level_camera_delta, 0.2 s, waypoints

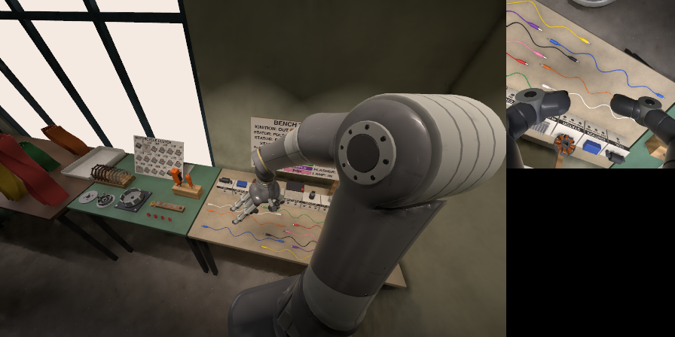R 42 637 429, 0 100 0, -97 0 -23, 40, tips 0 -33 158, 30 122 159, 0 30 160, -30 122 159. Base. Camera 1006, 0 68 73, 100 0 0

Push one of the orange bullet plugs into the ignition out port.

R500500500500500500499t500500500i500504497m500500500r500504497 B515499440
